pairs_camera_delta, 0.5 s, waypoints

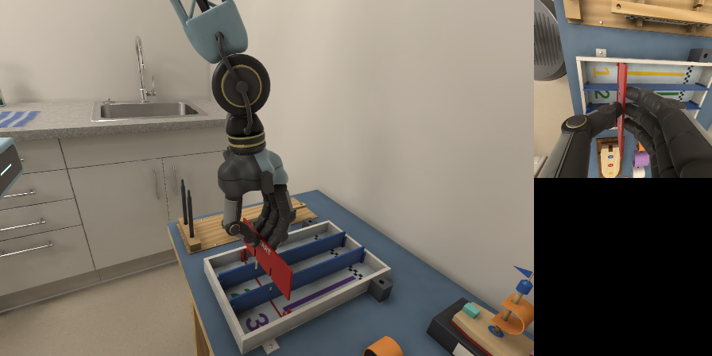R -15 109 509, 9 90 43, 87 -28 40, 0, tips 0 -11 175, 30 10 177, 0 10 177, -30 10 177. Camera 1217, 6 -91 -42

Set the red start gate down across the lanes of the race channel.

position x=-2 y=+22 z=+9 rotation rx=+0.3 ry=+0.8 rz=-1.5 grip=+1 thumb thumb_x=+0 thumb_y=+22 thumb_z=-11 index index_x=+0 index_y=-10 index_z=-4 middle middle_x=+0 middle_y=-10 middle_z=-4 ring ring_x=+0 ring_y=-11 ring_z=-5
